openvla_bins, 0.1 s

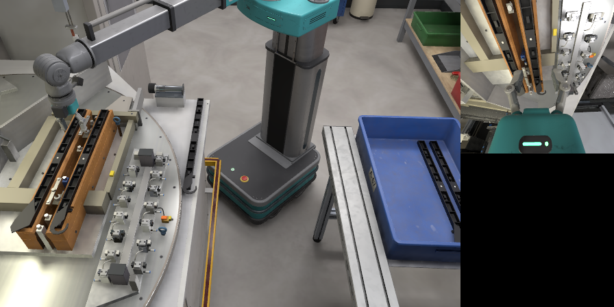R -453 -75 1119, 0 70 71, 99 7 -7, 46. Camera 1930, 0 -70 -72

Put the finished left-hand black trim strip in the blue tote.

124 128 128 128 126 126 167
